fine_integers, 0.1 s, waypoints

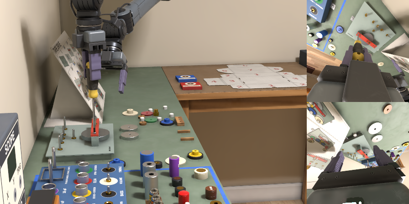R 303 202 127, 16 52 -84, -95 30 1, 90. L 334 445 230, -1 -1 -100, 45 -89 0, 31. Base. Camera 268 1793 526, -7 -96 -27, -100 8 -2
30278,20203,12723,-15621,21290,4731,9023,33417,44455,23010,30543,7191,-156,3110,0,0,0

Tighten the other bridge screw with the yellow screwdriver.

30257,20200,12705,-15564,21193,4793,9023,33408,44535,22586,31299,2439,-163,37,35,-47,-1
